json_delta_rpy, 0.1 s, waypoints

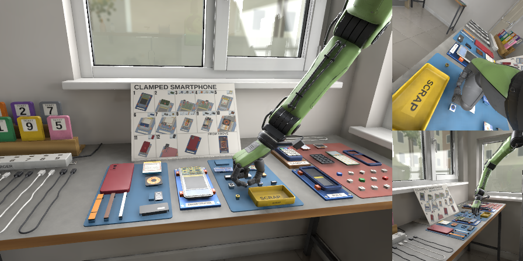R 132 -460 4, 0 0 -100, 100 0 0, 0, tips 18 36 106, 19 55 108, 6 44 68, -10 40 60. Base. Camera 383 94 375, -16 -93 -32, -99 17 2

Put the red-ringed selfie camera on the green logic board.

{"arm": {"position": {"x": 0.0, "y": 0.0, "z": 6.0}, "rotation": {"roll": 0.1, "pitch": 0.1, "yaw": -0.4}, "thumb": {"thumb_x": 0.6, "thumb_y": 4.7, "thumb_z": -2.1}, "index": {"index_x": 0.9, "index_y": -3.9, "index_z": -1.6}, "middle": {"middle_x": 0.0, "middle_y": 0.0, "middle_z": -2.1}, "ring": {"ring_x": 0.0, "ring_y": 1.0, "ring_z": -2.1}}, "base": {"forward": -0.4, "left": 0.0, "turn_left": 0.0}}
